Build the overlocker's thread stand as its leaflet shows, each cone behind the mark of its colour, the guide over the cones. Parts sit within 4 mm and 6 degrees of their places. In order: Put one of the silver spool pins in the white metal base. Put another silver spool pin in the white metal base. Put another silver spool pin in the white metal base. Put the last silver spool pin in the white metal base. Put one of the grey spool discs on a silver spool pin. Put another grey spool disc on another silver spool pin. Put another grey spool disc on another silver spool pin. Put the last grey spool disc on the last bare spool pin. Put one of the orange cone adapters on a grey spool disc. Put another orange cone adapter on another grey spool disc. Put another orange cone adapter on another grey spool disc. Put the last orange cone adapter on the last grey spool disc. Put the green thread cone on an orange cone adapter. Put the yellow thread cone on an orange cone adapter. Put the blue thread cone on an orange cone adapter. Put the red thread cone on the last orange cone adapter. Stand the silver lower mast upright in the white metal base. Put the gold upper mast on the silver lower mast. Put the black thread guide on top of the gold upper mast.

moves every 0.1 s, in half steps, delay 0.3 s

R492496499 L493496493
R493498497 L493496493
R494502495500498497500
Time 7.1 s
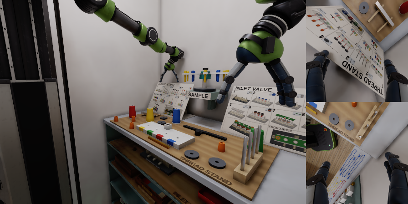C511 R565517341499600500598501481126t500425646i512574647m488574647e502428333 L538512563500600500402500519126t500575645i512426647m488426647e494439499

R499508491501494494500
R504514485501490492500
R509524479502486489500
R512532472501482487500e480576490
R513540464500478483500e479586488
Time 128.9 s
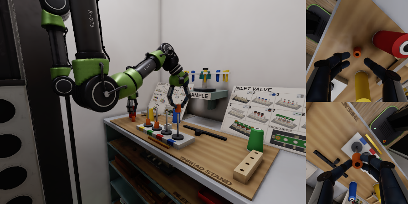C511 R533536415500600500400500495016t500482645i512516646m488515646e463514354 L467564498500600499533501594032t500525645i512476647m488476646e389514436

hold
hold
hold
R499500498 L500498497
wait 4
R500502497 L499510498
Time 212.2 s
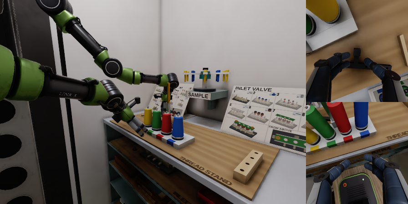C511 R490561397553578533549504413033t500475646i512524647m488524646e429486294 L520566483484599497481500598032t500525646i512476647m488476646e450491450

hold
L493510500
L488520501500498500500
L486530500
L488534501
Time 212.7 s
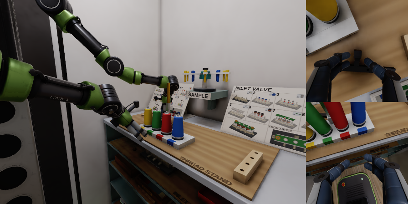C511 R489563395554578533549504413033t500475646i512524647m488524646e424485296 L519569483483598497481500598032t500525646i512476647m488476646e451490450

R498498501 L492532499
L493528500
L494518499
hold
hold
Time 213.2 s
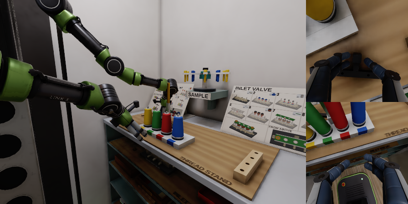C511 R489563395554578533549504413033t500475646i512524647m488524646e424485296 L518574483483598496481500598032t500525646i512476647m488476646e452489450

hold
Lt500495500i500504500m500504500
L498500501t500494500i500505500m500505500
hold
Lt500494500i500505500m500505500
Lt500494500i500505500m500505500
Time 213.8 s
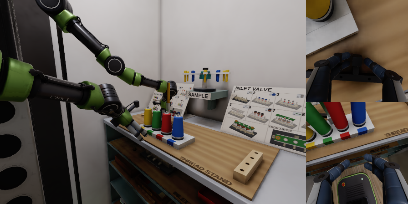C511 R489563396554578533549504413033t500475646i512524647m488524646e424485296 L517576483483598497481500598031t500525646i512476647m488476646e452489450

Lt500494500i500505500m500505500
Lt500495498i500504499m500503499
L497500500t500485493i500511496m500511496
Lt500476487i500518492m500518492
Lt500474486i500520491m500520491
L497498500502498499500i500521491m500521491
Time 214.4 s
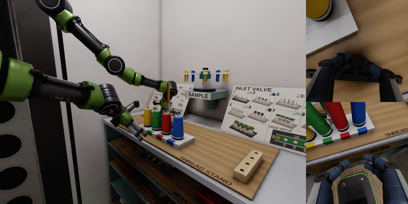C511 R489563396554578533549504413033t500475646i512524647m488524646e424485296 L517577483483598497481500598018t500517646i512482647m488482647e452488450

hold
hold
hold
L498478501500500497500
L498458501500496493500
L497442502500488483500
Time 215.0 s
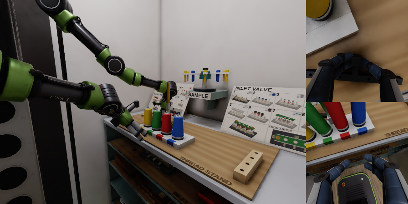C511 R489563396554578533549504413033t500475646i512524647m488524646e424485296 L517577483483599497480500598016t500516645i512483646m488483646e452489450

L493438505500480473500
L493438507501470460500
L493438510500462451500
L493440510496456446500
L494444512492454444500
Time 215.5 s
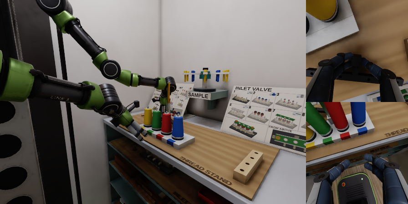C511 R489563396553578533549504413033t500475646i512524647m488524646e424485296 L518570484491599496475501597016t500515645i512483646m488483646e445495449

L494448512489452444500
L494452512486450446500
L493454510482450447500
L494456509478450449500
L494458509474450450500
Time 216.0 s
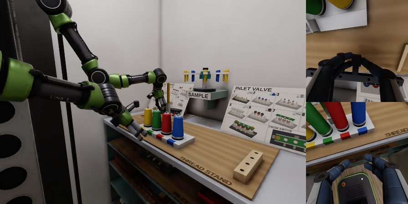C511 R489563396554578533549504413033t500475646i512524647m488524646e424485296 L518558486527596495452518586016t500515645i512483646m488483646e429505448

L496458508471450452500
L494458509467450454500
L496458508464452457500
L496458508462452461500
L496458505458450466500t500476489i500522491
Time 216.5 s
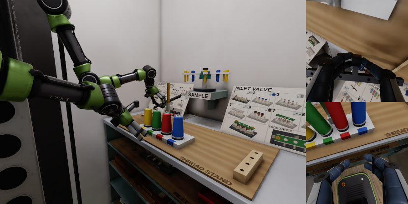C511 R489563396554578533549504413033t500475646i512524647m488524646e424485296 L518549488560580497437549561015t500515645i512483646m488483646e417509447

L495460503455450471500
L496458501453450475500
L496458498450450479500
L497458495448450483500
L497458492447448488500
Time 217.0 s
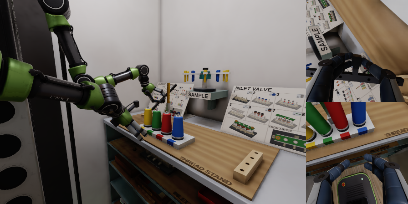C511 R489563396554578533549504413033t500475646i512524647m488524646e424485296 L518541489578562502439576521016t500516645i512483646m488483646e410511446

L497456490447448494500
L498454487446448497500
L497454482446448500500
L499454478448448503500
L501452474449446504500
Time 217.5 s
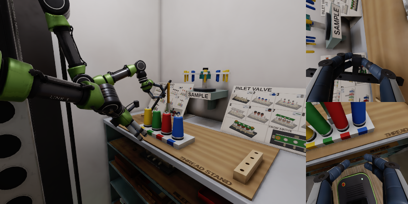C511 R489563396554578533549504413033t500475646i512524647m488524646e424485296 L518533489582556511448581473016t500516645i512483646m488483646e409511447

L502450469450446509500
L502448464451446510500
L504444460452444512500
L506442454452444512500
L508440450453442514500
